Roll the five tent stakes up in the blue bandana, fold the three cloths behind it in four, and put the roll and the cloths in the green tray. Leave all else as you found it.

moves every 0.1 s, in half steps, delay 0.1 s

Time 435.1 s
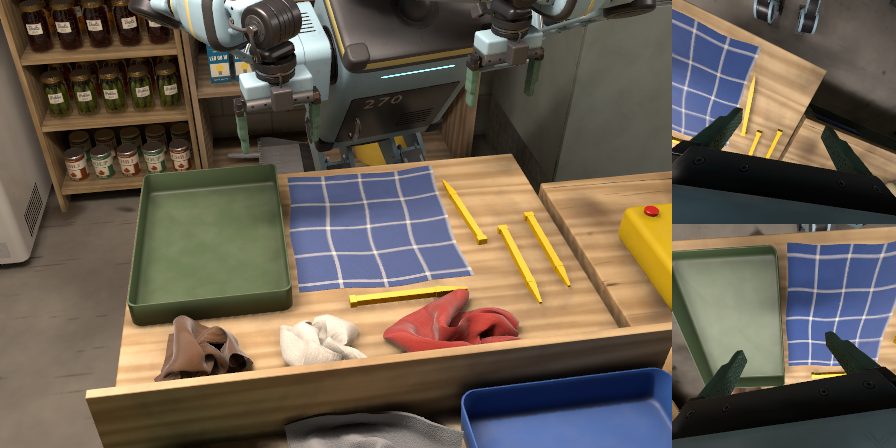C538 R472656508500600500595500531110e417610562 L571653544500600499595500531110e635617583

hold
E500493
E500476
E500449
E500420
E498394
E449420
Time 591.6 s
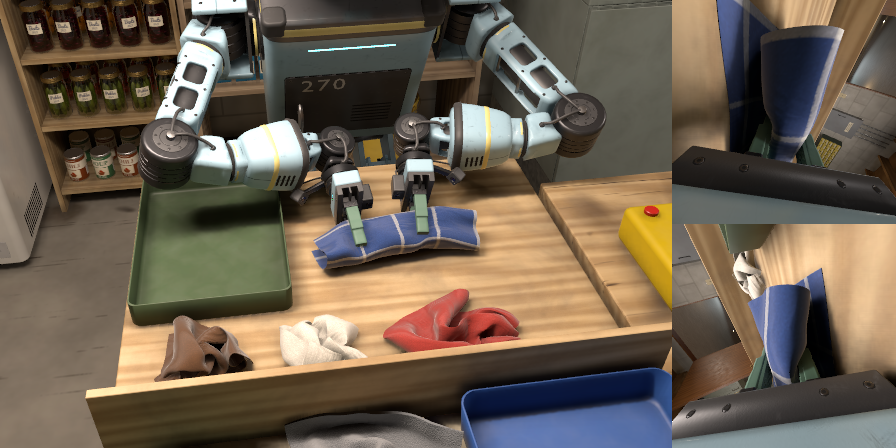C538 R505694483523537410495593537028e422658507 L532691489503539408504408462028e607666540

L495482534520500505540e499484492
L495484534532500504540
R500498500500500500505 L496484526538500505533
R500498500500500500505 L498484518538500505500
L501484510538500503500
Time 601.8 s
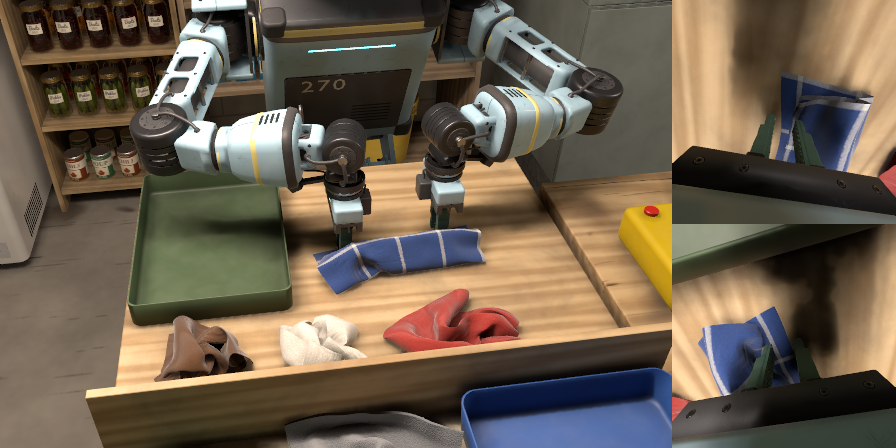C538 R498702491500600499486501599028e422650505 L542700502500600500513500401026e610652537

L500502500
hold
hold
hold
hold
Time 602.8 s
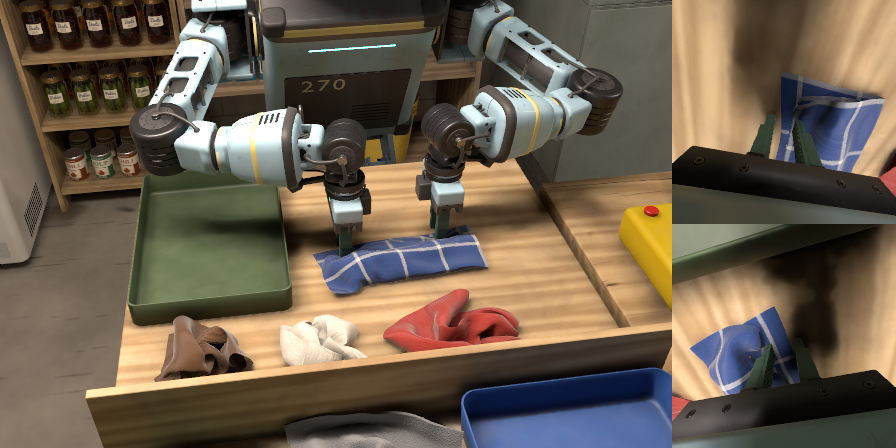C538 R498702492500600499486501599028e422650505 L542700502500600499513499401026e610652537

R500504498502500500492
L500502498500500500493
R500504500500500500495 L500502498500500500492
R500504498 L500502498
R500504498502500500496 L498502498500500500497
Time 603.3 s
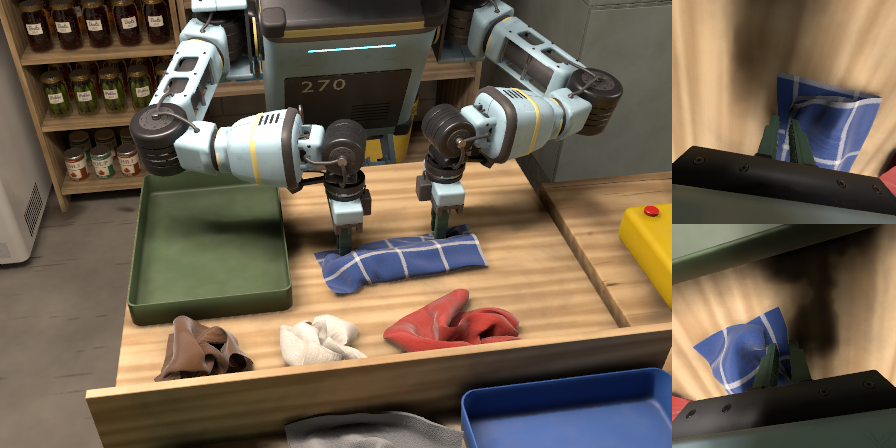C538 R498702491500600499487501599016e422650505 L542700502500600500514500401015e610652537

R500504498
R498504498502500502496 L500502498500500500496
L501500496
R500504498500500500495 L501500496502500500493
hold
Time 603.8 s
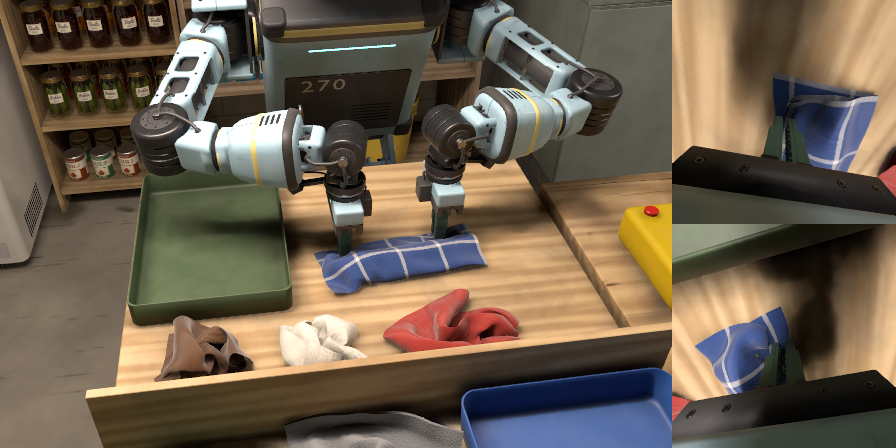C538 R498702490500600500486500599000e423650505 L542700501500600500514500401000e610652537

R498504498 L500500498
hold
hold
hold
R498498502 L500494502e498490498
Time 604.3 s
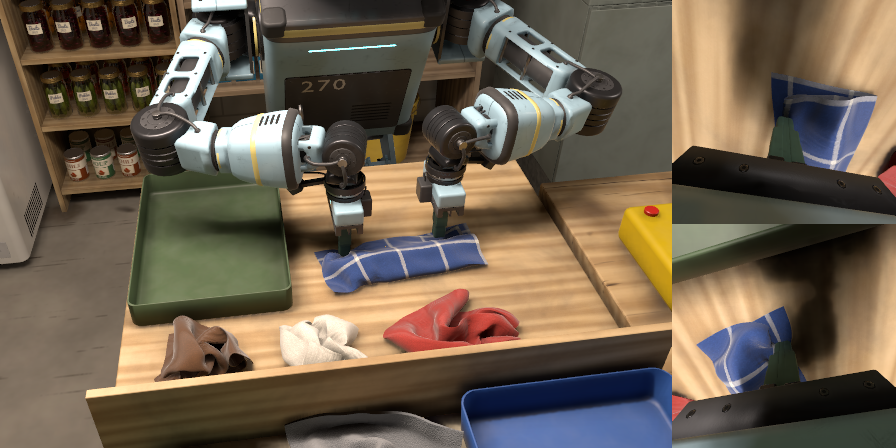C538 R498702490500600500486500599000e423650505 L542700501500600500514500401000e610652537

R497492506 L499490504
R499488508 L499488506
R499488510 L499488506
R499488510 L499488506
R499488508 L499490506
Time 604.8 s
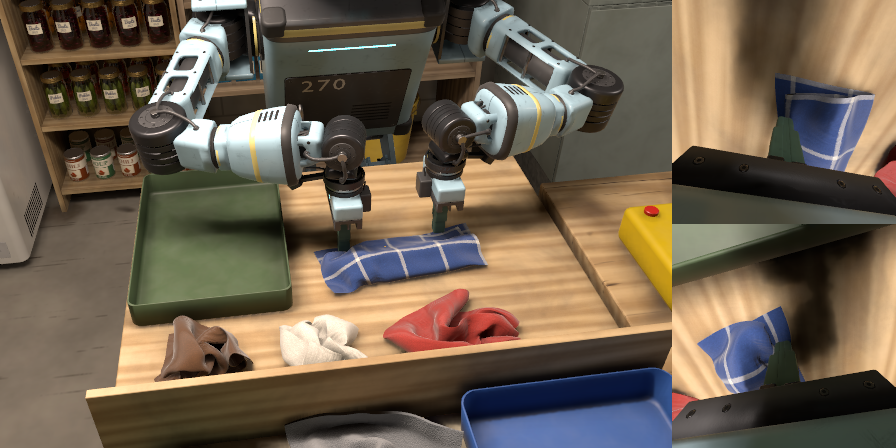C538 R498699492500600500486500599000e422648505 L541697502500600500514500401000e610650537

L499492504
R500498502
hold
hold
hold
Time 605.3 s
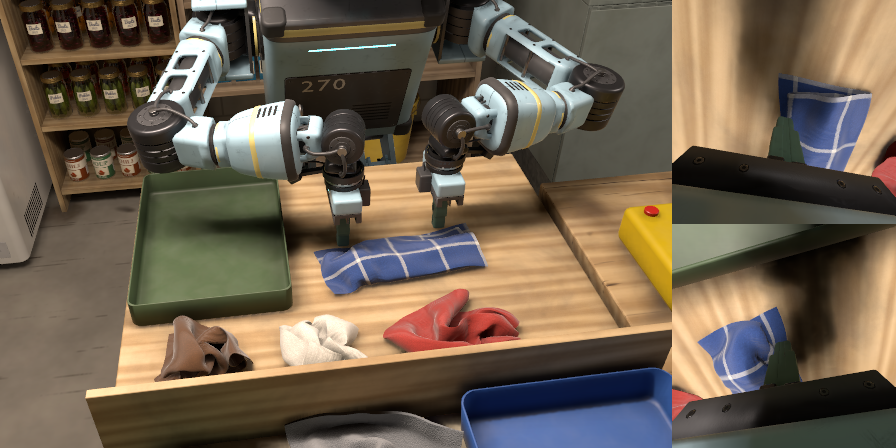C538 R497698493500600500486500599000e422648505 L541696503500600500514500401000e610649537

hold
hold
hold
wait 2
R500498500500512500508e502490498 L502498502500486500510
R498494502500522500513 L503496506500472500512
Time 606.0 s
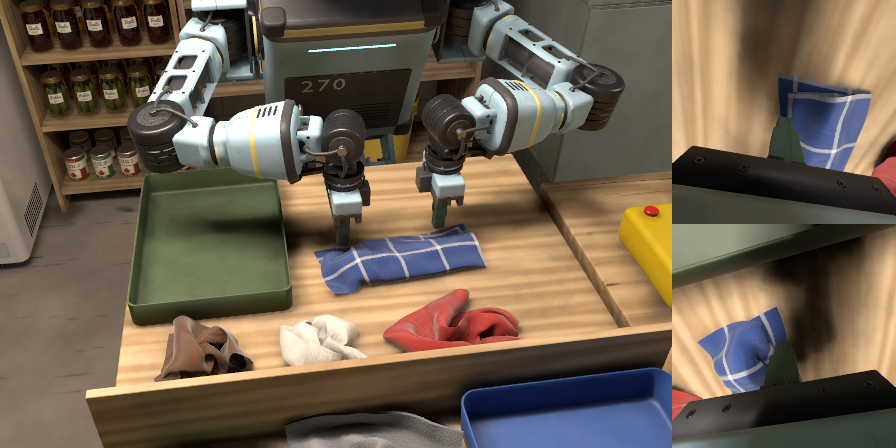C538 R497698493500600500490500599006e422647505 L541696503500600500518500402003e610649537

R498492502500526500500 L505494509500468498500
R498494502500526500506 L505494509500468498506
R498496502500526500500 L503494506500466500500
R498494502500526500506 L505494507500466500506
R498494502500526500500 L505494507500468500500
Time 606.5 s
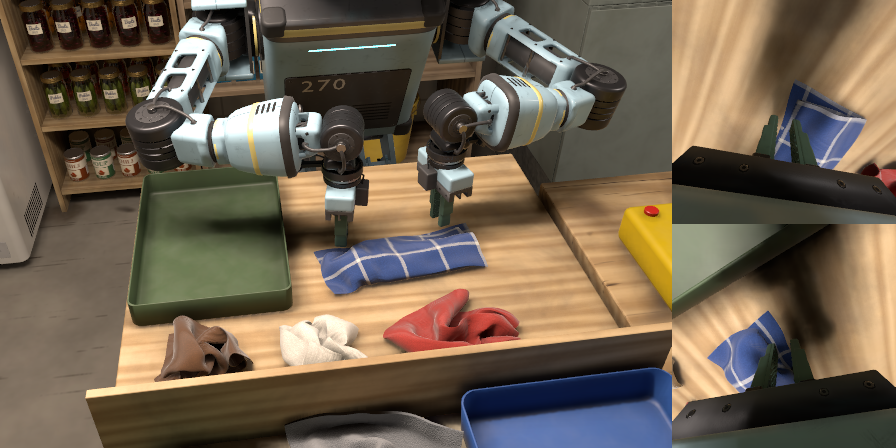C538 R497696493500600500512500599025e421647505 L542694505500600500544500410023e611649537

R498494502500526500506 L503494508500468500506
R498494502500526500500 L503494508500468500500
R498494500500526500507 L503494506500468500506e506492503
R500494500500526500500 L503494506500466500500
R498494502498526500506 L505494507500466500506
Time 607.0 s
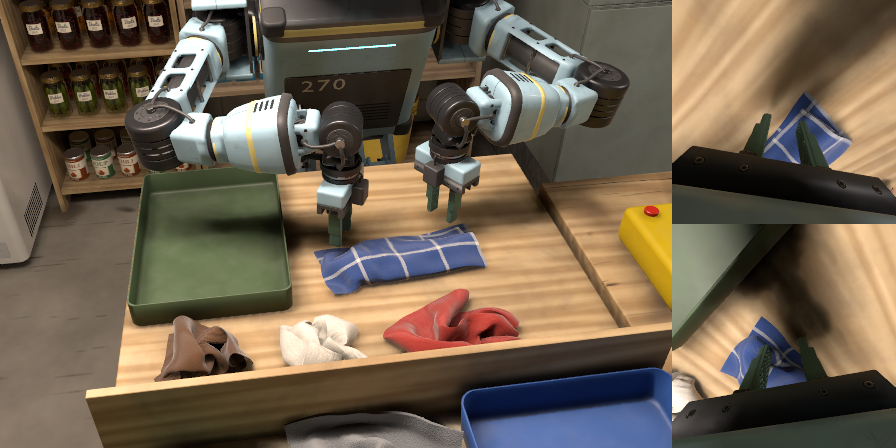C538 R496694494500600500538500592038e421647505 L543692507500600500572500431036e613649539

R498494502498526500500 L505494507500468500500
R498496500500526500500 L503496506500468500500
R498500500500526500500 L503500505500468500500
R498502498500528500500 L504504503502468500500
R499504496500528500500 L504506501502468500500
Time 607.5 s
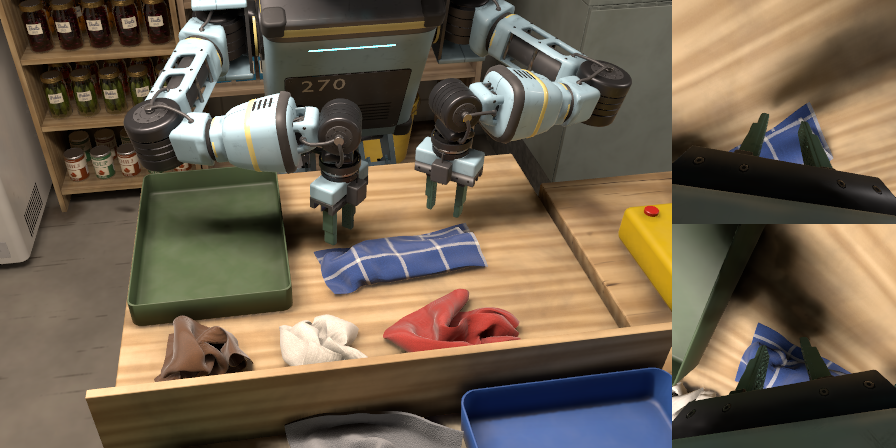C538 R496694494500600500558500581044e421647505 L545692509500600500588500453042e614649540

R499504496500526500500 L504506501500468500500
R500504498500526500500e498498500 L504506499500468498500
R500504498500528500500 L504506499500466498500
R499504496500528500500 L504506499500468500500
R499506496498526500500 L506506501500468500500
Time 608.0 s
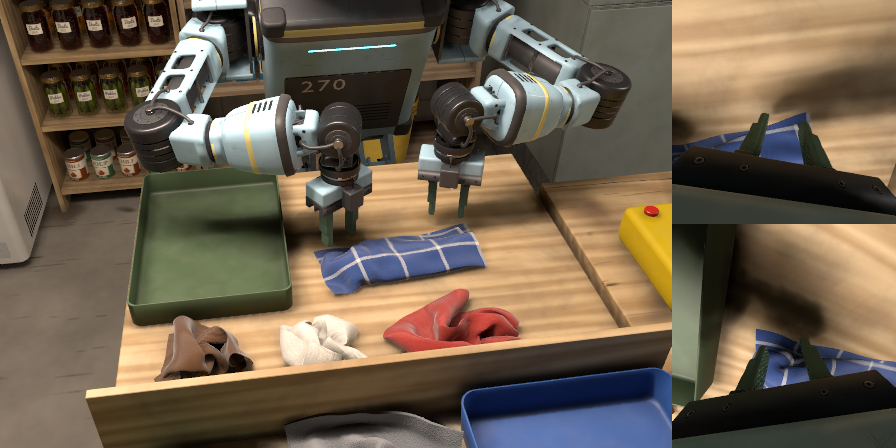C538 R496695493499600500579500562044e421648505 L546693508500600501599500485042e615651540

R499506496498526500500 L506508501500468500500e505498505
R499504496500528498500 L504508499500468500500
R499504496500528498500 L504506499500468500500
R498506498500526500500 L504506501500466500500
R498506498500526500500 L504508501500466500500
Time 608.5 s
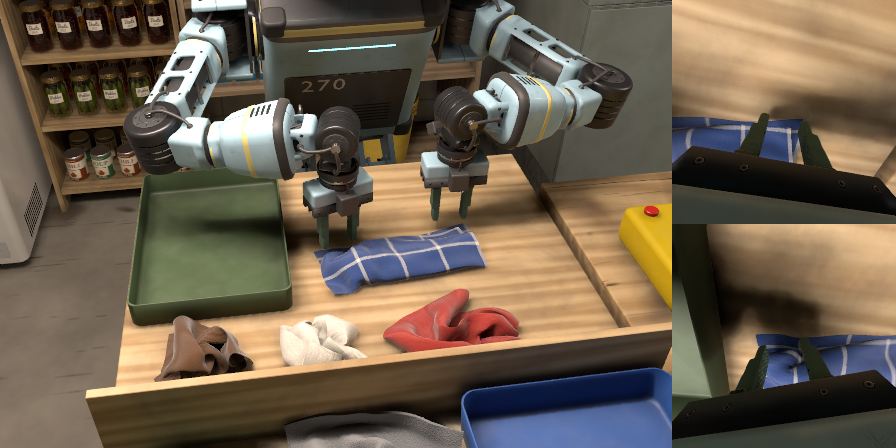C538 R495696492500600500591500542044e420649505 L547695508500600500599500513042e616651541

R499506496500524500500 L504508501500470500500
R499508496500516500500 L502508498500482500500
R500510498 L500510498
R500510498 L501512496
R501510496 L501510496
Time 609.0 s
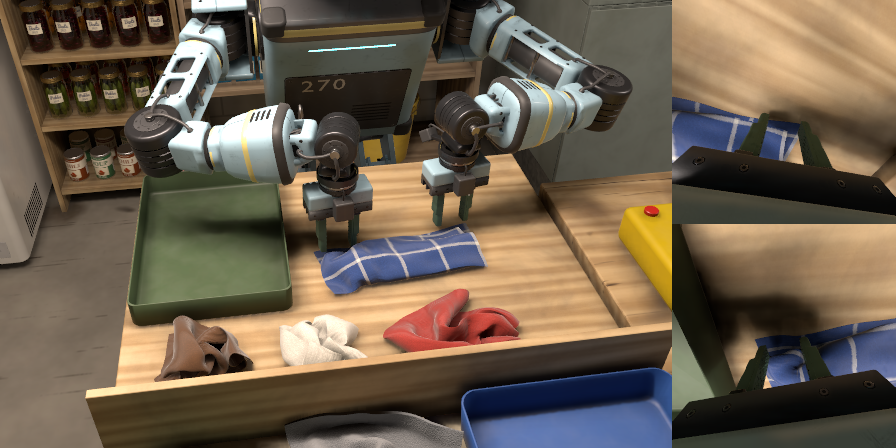C538 R495699491500600500596500528044e420651506 L548698508500600500595500531042e616653542

R500508498 L501508494
R502506498 L501504490
R500506498 L502502488
R500506498 L502500488
R500504500 L502500488
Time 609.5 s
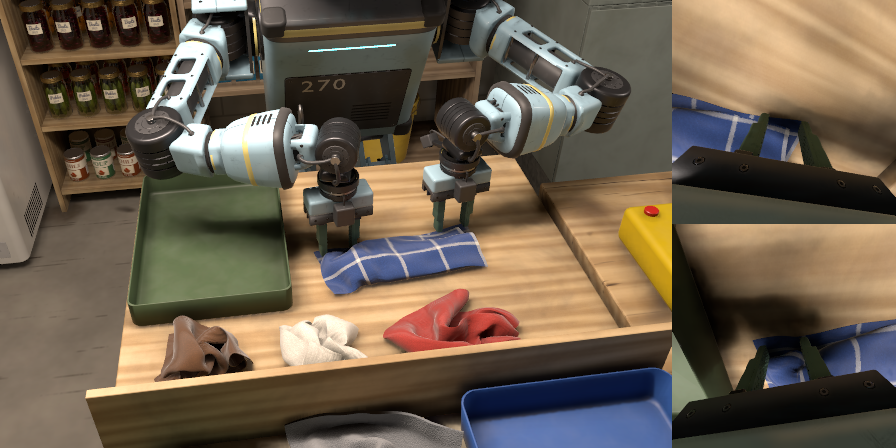C538 R495700490500600500596500528044e420652506 L548699506500600501595500530042e615654542

R500504500 L502502488
R500506500 L501504492
R500506500 L501504496
R500506500 L500506498
R500506500 L500506500
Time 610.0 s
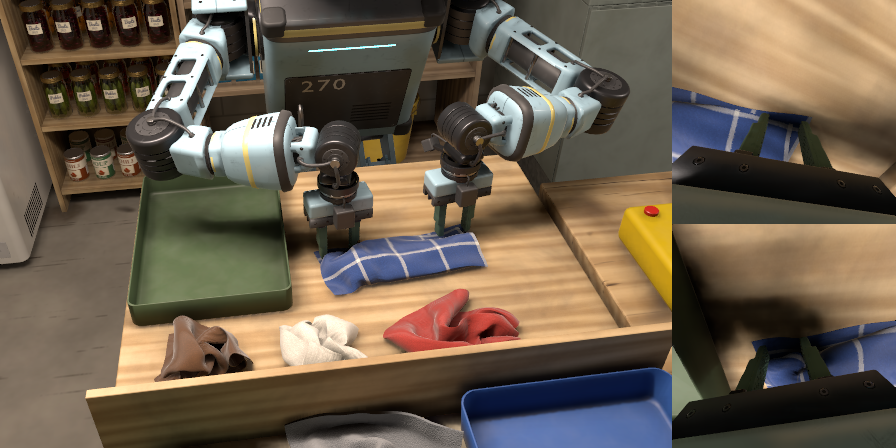C538 R495702490500600500596500528044e420653506 L548700504500600500595500530042e615654541

hold
hold
R500506500500500502496 L500504500500500500496
hold
L502504500
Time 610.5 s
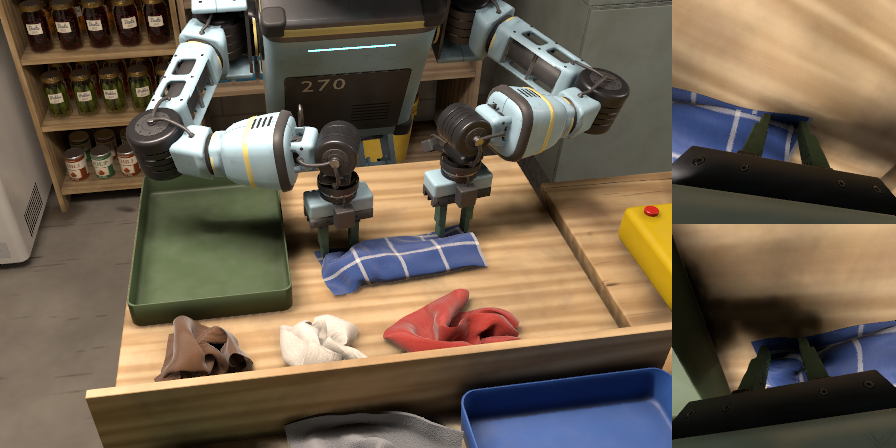C538 R495702490500600500596500528040e420653506 L548700504499600500595501530038e615654542

hold
R498506500500500502496 L502504500502500498496
hold
hold
R498506500500500502495 L502504500500500500496
hold
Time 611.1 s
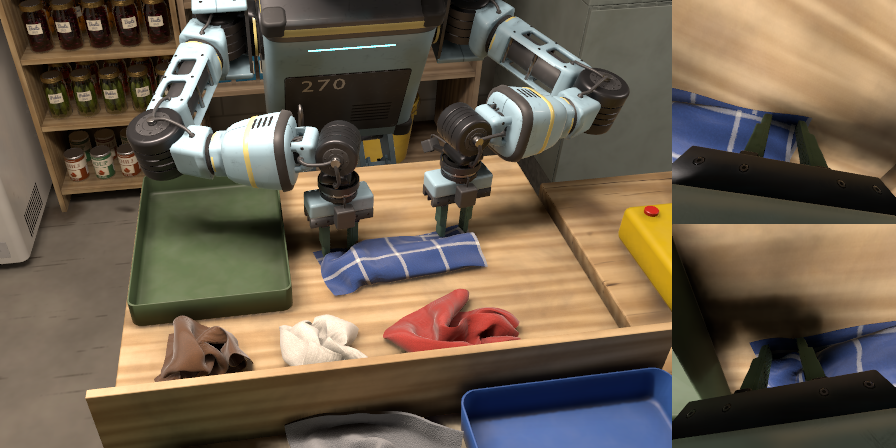C538 R496702490500600500596500528036e420653506 L548700504500600500595500530034e615654541

hold
R496506499500500502496 L502504500500500498496
hold
hold
R496506499502500502495 L502504500502498498495
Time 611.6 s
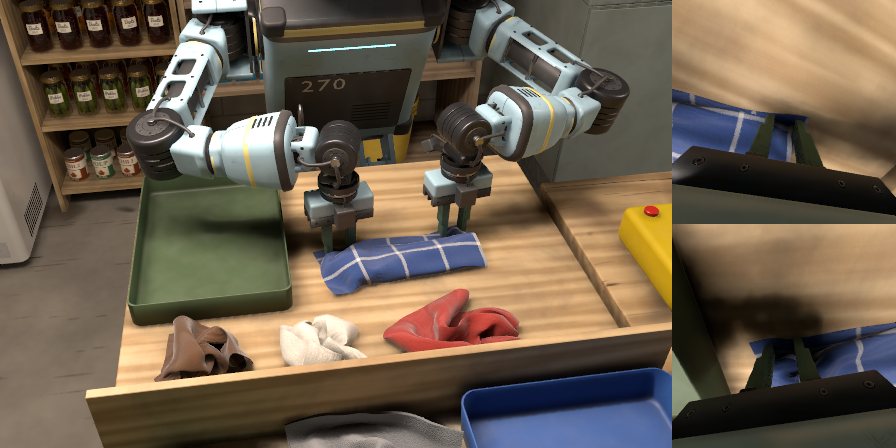C538 R496702490501600500596499528028e420653506 L548700504499600499595501530027e615654542

hold
hold
R496506499500500502496 L502504500500500500496
hold
hold
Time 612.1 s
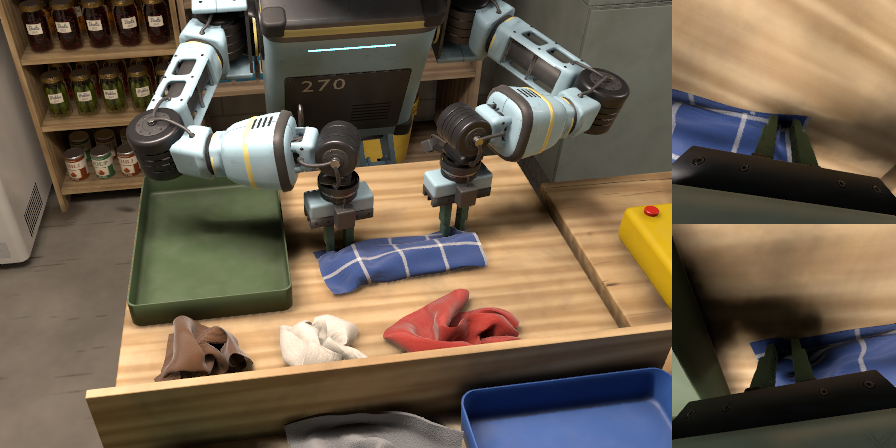C538 R496702490501600500596499528021e420653506 L548700503499600500595501531019e615654542

R496506499500500502495 L502504500502500498496
hold
hold
R498506498500502502495 L502504502500500498496
hold
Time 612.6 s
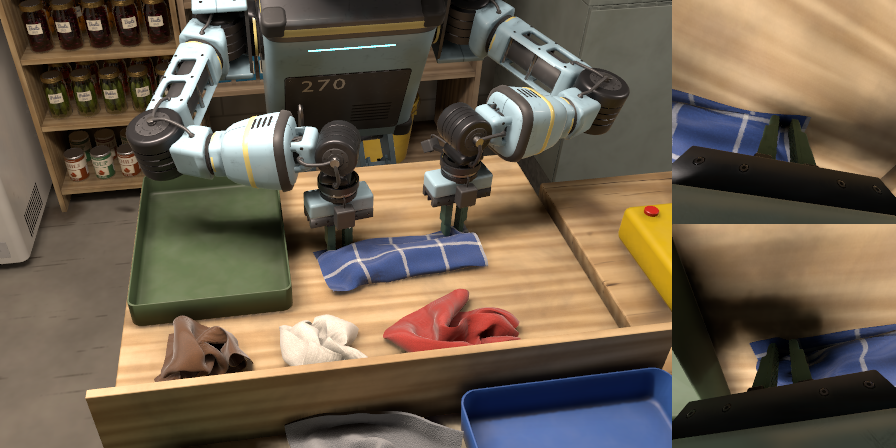C538 R496702490501600500596499528012e420653506 L548700503500600500595500531012e615654541

L502504500
R496506499500500502496 L502504500502500500496
hold
hold
R496506499500500502495 L502504500500500498495
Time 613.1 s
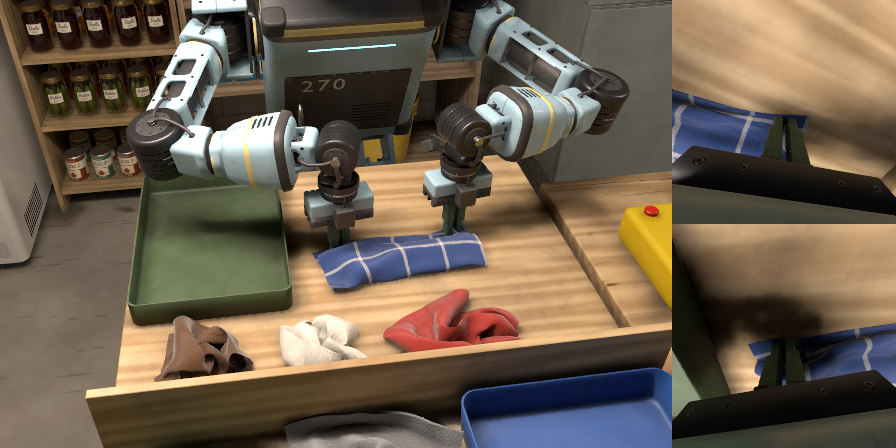C538 R496702490501600500596500528007e420653506 L548700504499600500595501530006e615654542

hold
hold
hold
hold
hold
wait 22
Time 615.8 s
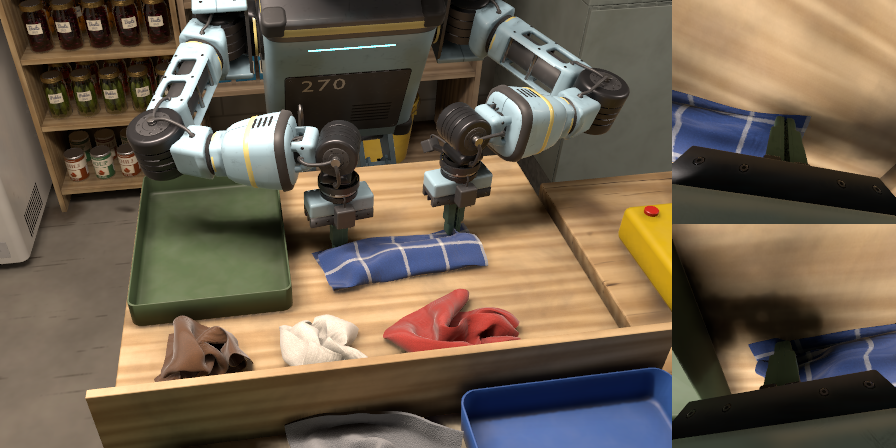C538 R496702490500600500596500528000e420653506 L548700504500600500595500530002e615654541

hold
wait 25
R498502498502500502510 L502500500
R498498500502500502520 L502496500
R498494500500500500500 L502492498
R498492500500500500516 L500490498
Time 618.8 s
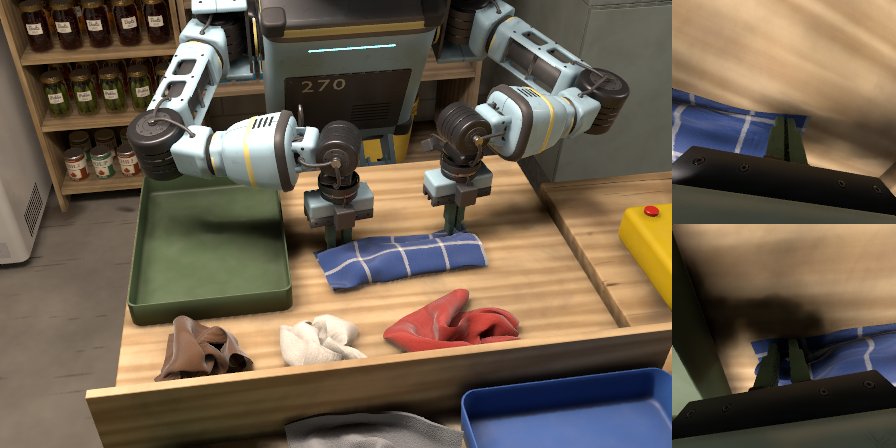C538 R495701490500600500596500528020e420652506 L548699503500600500595500530002e615654541

R498490500500500500500e494488499 L500490498
R496492497 L501492496
R490494497500500498500 L501490494
R484496496 L501490492
R481496493501500496500 L501490490
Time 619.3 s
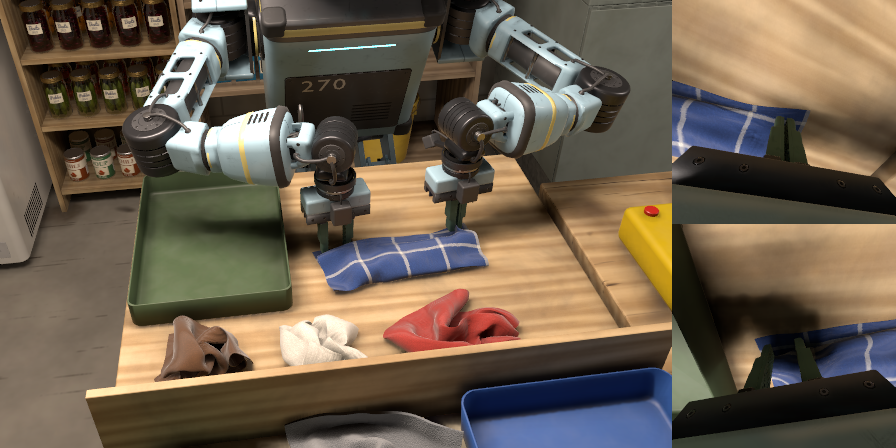C538 R493699490501600500596499528031e418651506 L549696502500600500595500530002e614652541

R479496493501500496500 L501490490
R479496493501500496500 L501488490
R481498493501500496500 L501490490
R486500496 L501494494
hold
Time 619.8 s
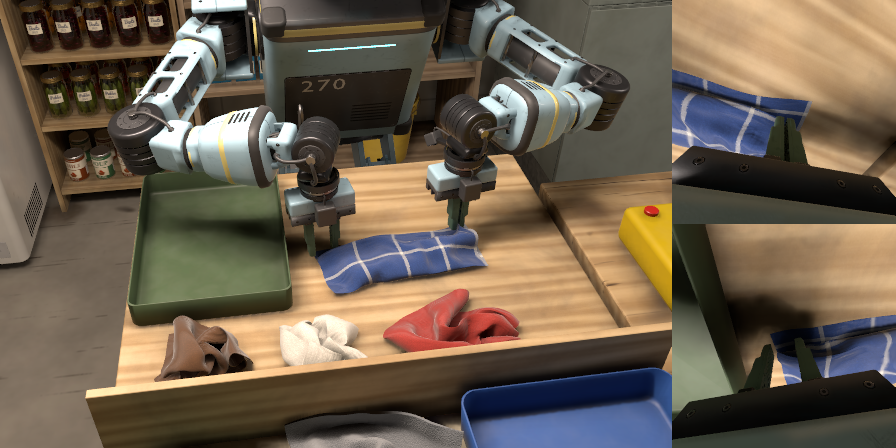C538 R488698488504600501596496528031e412651508 L549694500500600500595500530002e614651540

hold
hold
L501504492
L502508486
L502508486
L502506488500500500527
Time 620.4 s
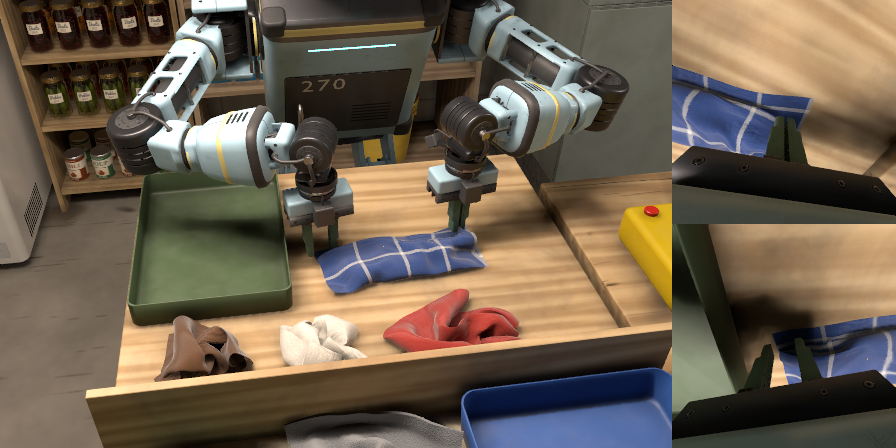C538 R488698488504600501596496528031e412651508 L549695498500600500595500530002e613651539

L501504490
hold
hold
hold
hold
hold
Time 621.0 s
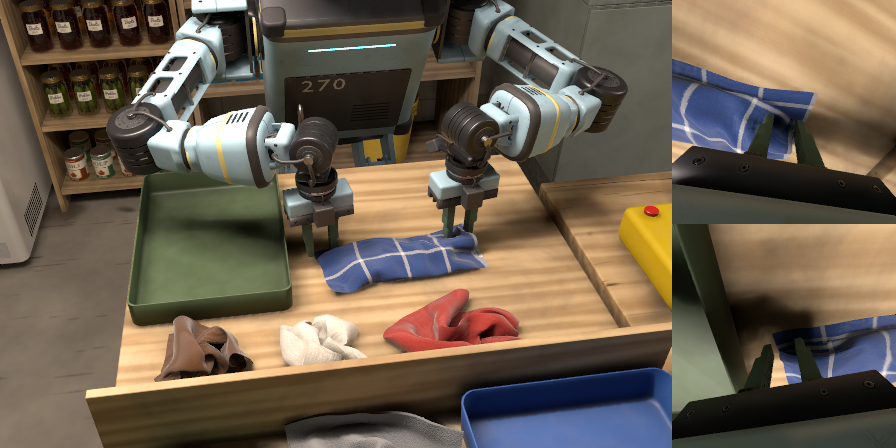C538 R488698488504600501596496528031e412651508 L549695496500600500595500530029e612652539

L503494508
L507488519e513488508
R498502502 L508494527500498502500
R495504505 L508504531499496506500
R493504505 L508510531499494506500
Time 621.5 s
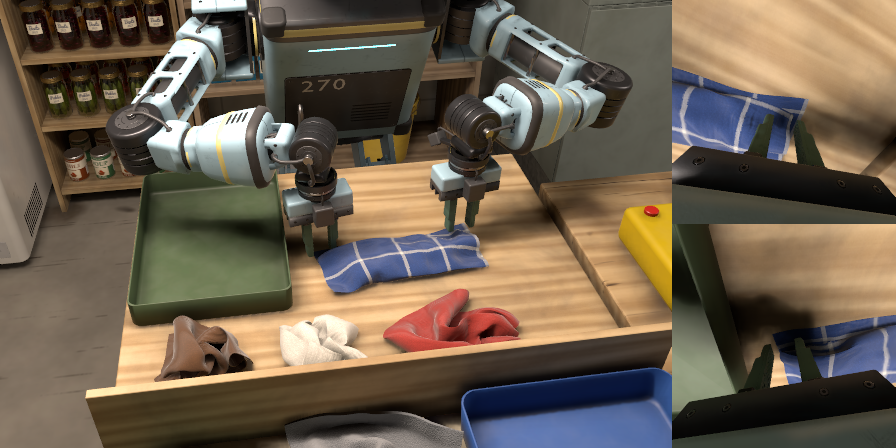C538 R488698488504600501596496528031e412651508 L551694501499600500595501531029e615650541

R495504505 L508512529499494506500
R497506504 L505512521
R498508502 L504512513
R498506500 L501512504
R498506500 L500510500
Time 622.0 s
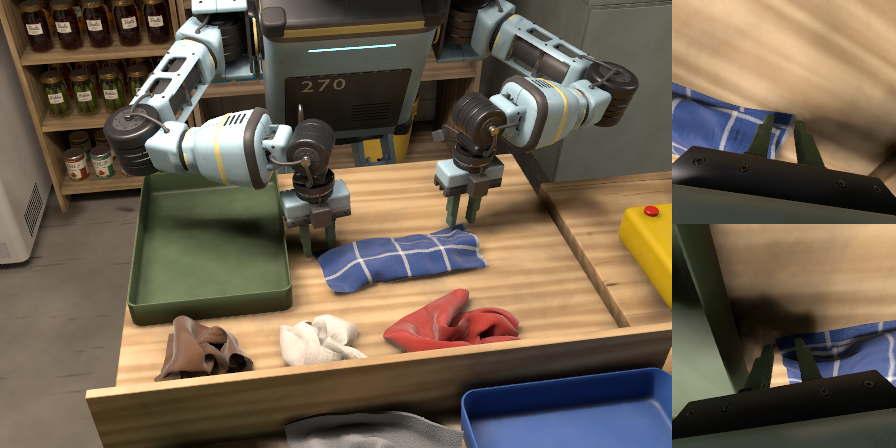C538 R487700489504600501596496528031e411652508 L552698507496600499594504534029e620653546

R500508500 L500508500
R500508500 L500508500
R500506500 L500510500
R500506500 L500510500
hold
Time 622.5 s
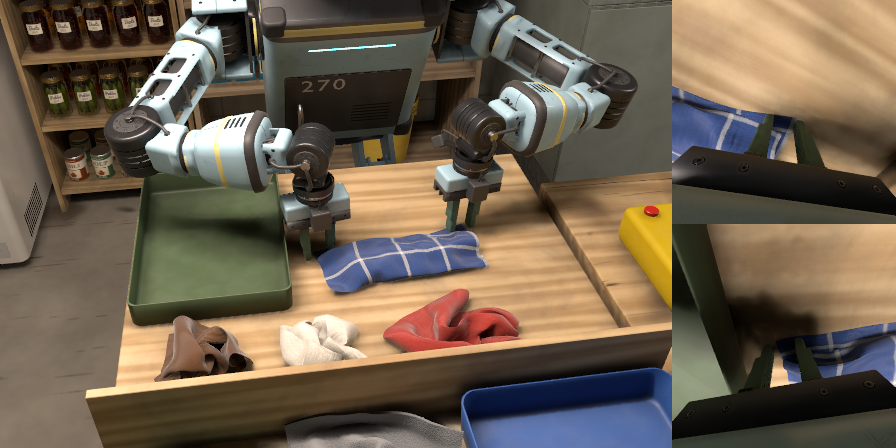C538 R487702489504600501596496528031e410653509 L552700506496600499594504534029e620654547

hold
R502504500500500500496 L498502500502500500495
R504504501500500500492 L496502499502500500490
L494502499500500500490
R504504501500500500494 L494502499500500500497
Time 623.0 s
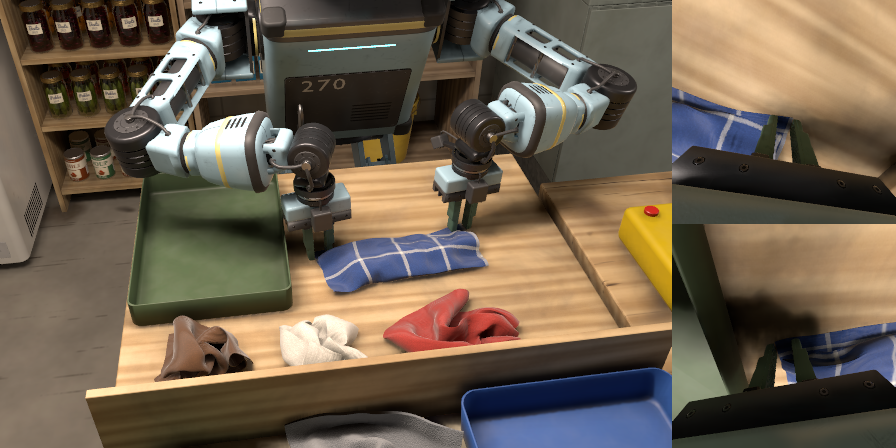C538 R487702489504600501596496528022e411653508 L552700506496600500594504534019e620655546

L494502497
R506504501500500500493 L496502497500500500495
R506504503 L496502497
R506504503500500502496 L496502497500500500496
L496502497
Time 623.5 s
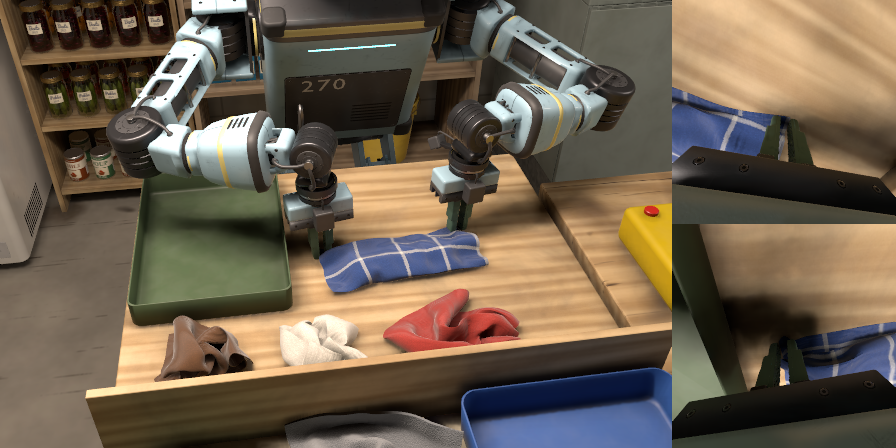C538 R488702490504600500596496528005e412653508 L550700506496600500594504534006e619655545

R504504501502500500495 L496502499500500500495
R504504503 L494502499
R504504503
hold
R502504500
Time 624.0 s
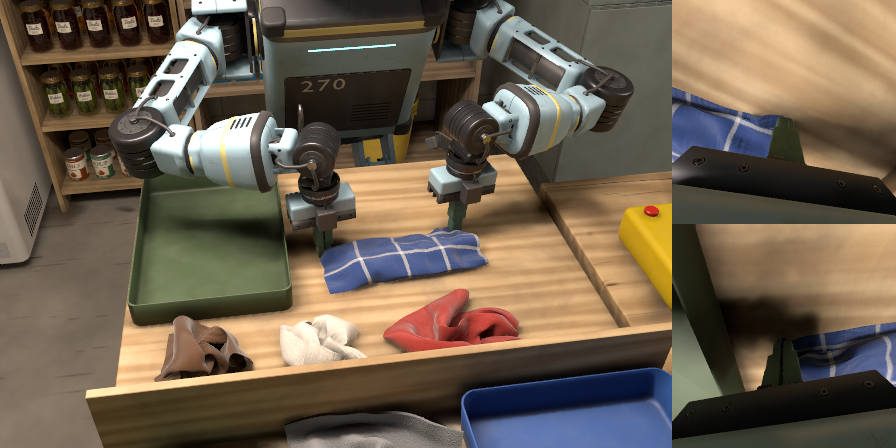C538 R489702490504600501596496528002e413653508 L550700506496600500594504534000e618655544

L498502498
hold
hold
L500502500
hold
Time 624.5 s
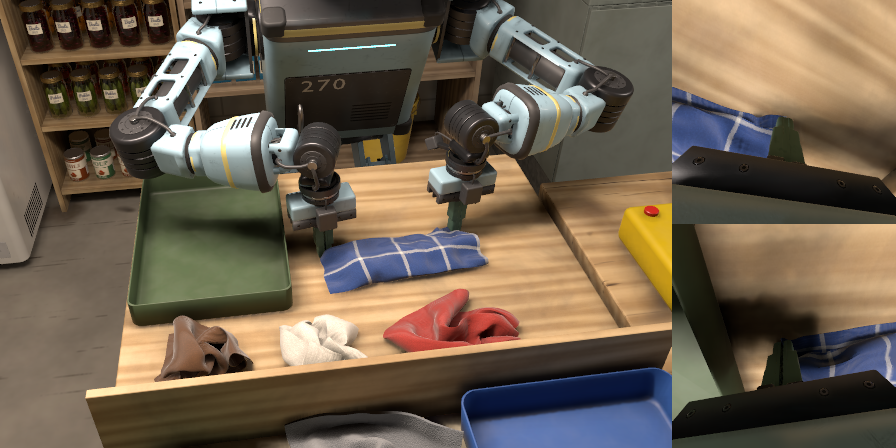C538 R489702490504600501596496528002e413653508 L549700506496600500594504534000e618655544

hold
hold
hold
hold
hold
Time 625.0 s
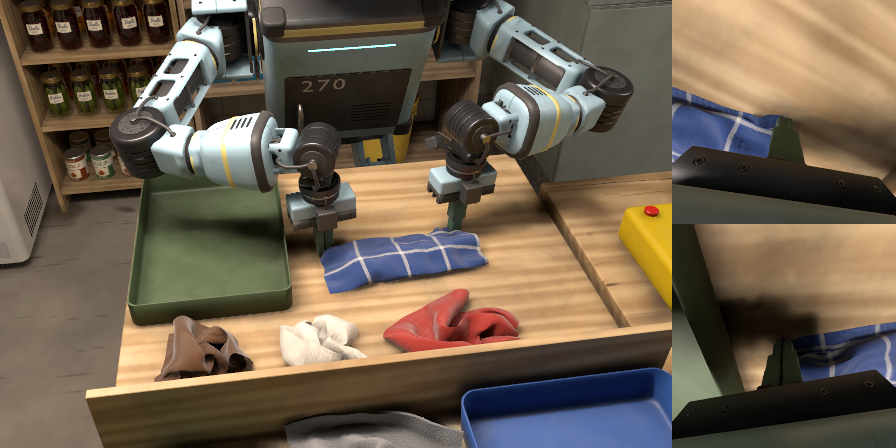C538 R489702490504600501596496528002e413653508 L549700506496600500594504534000e618655544

hold
hold
hold
hold
hold
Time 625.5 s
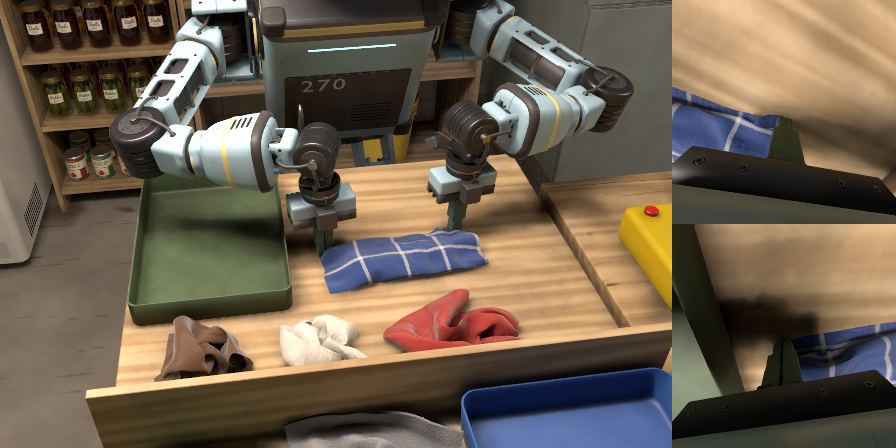C538 R489702490504600501596496528002e413653508 L549700506496600500594504534000e618655544

hold
hold
hold
hold
R501498504 L500496500
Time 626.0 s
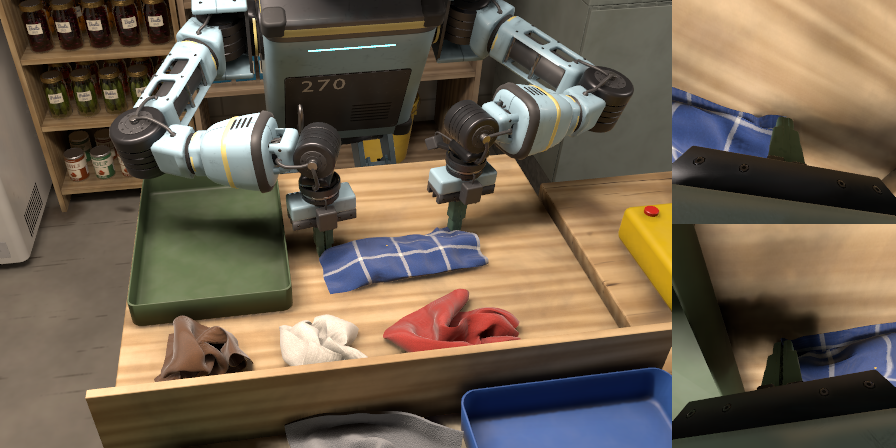C538 R489702490504600501596496528002e413653508 L549700506496600500594504534000e618655544

R503492506 L500490502
R503488506 L500486502
R501486506 L500486502
R501486506 L500486502
R501486506 L500486502
